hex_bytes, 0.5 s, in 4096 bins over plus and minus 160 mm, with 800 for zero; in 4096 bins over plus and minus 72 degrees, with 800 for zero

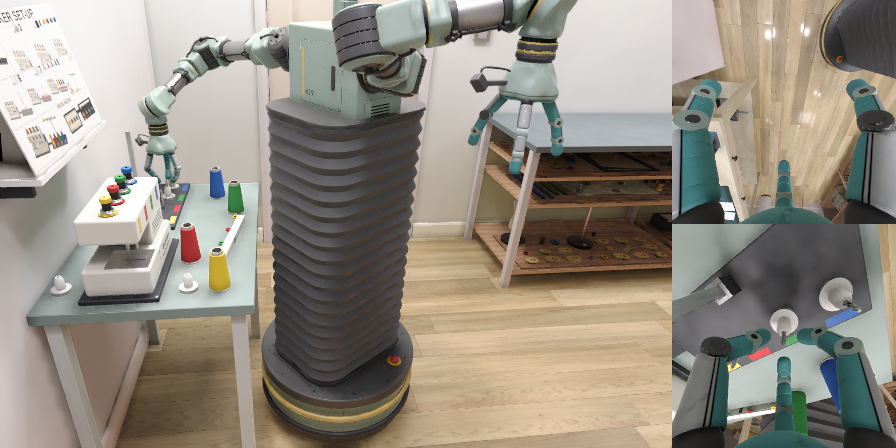R -545 611 1478, 3 100 -3, 80 -1 60, 36, tips 0 -26 146, 23 13 146, -22 13 147. L 318 255 790, 0 100 0, -67 0 74, 142, tips 0 82 147, 71 -41 147, -71 -41 147. Base. Camera 698, 2 46 89, 100 -3 0

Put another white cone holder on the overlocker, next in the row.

3EA7B960B82C81987ABE6800800800800800800800800800800800800800800800000800800800800800800800800800800800800
